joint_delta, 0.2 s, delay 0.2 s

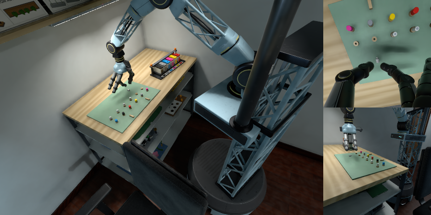R joints -28 47 -3 86 4 49 -72, 734 333 906, -3 0 -100, -9 100 0, 16, tips 0 -21 176, 30 125 157, 0 19 178, -30 125 157. Torso joints 517. Base. Camera -237 684 1606, 60 -38 -70, -61 -79 -9

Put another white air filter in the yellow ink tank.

R500500500500500500499566t500458507i500499500m500546506r500500500 B500500500
